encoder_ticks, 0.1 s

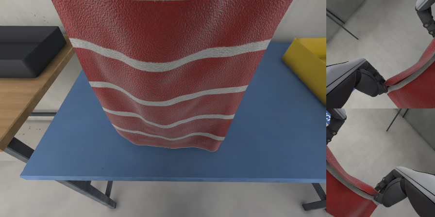R joints 167 31 -66 115 -106 109 -103, 378 -105 547, 76 0 -65, 65 0 76, 2, tips 14 35 124, 22 50 126, 4 52 126. L joints 165 29 -63 114 72 -111 76, 379 101 548, 76 0 -65, -65 0 -76, 1, tips 13 -34 125, 19 -49 125, 4 -51 126. Torso joints 160. Base. Head 0 50. Camera 213 0 407, 64 0 -77, 0 -100 0
3951,2397,1302,3351,845,3283,872,2,14,35,124,22,50,126,4,52,126,3921,2379,1335,3346,2871,789,2912,1,13,-34,125,19,-49,125,4,-51,126,160,0,0,2048,2048,2617

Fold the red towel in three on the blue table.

3951,2397,1303,3351,845,3283,872,0,17,48,119,20,40,121,4,48,124,3921,2379,1336,3346,2871,789,2912,0,16,-53,119,19,-38,121,5,-44,123,160,0,0,2048,2048,2617
